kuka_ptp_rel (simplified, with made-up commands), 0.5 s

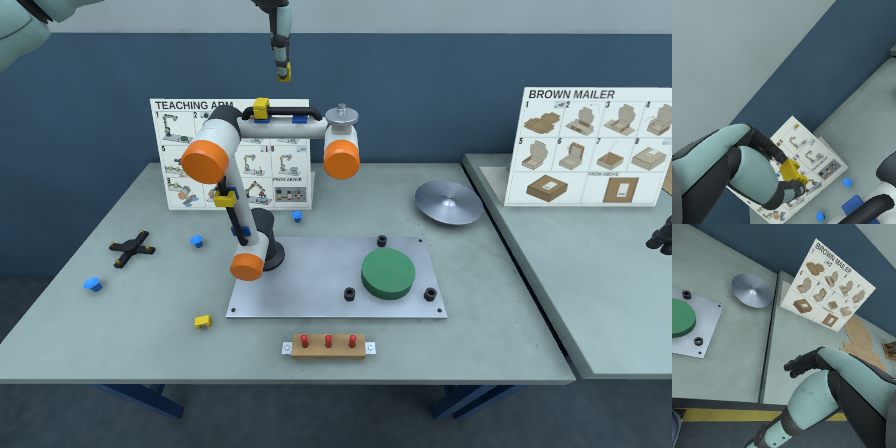R joints 43 134 -15 129 -88 90 -139, 339 -346 327, -28 19 -94, 77 -53 -34, 81, tips 13 -10 103, 18 89 104, 3 90 105. L joints 122 42 -76 64 114 -104 85, 636 82 416, -2 3 -100, -100 -7 2, 11, tips 13 -22 104, 13 -56 105, 5 -37 53. Torso joints 202. Base. Head 0 36. Camera 174 2 553, 69 0 -72, 0 -100 0

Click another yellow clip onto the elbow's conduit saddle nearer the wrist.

R: PTP_REL {A1 -0.53, A2 -0.14, A3 0.63, A4 -0.10, A5 -0.10, A6 0.15, A7 0.16}
L: PTP_REL {A1 -0.10, A2 -0.01, A3 0.07, A4 -0.27, A5 -0.06, A6 0.09, A7 -0.30}
L: GRIP(0.0)
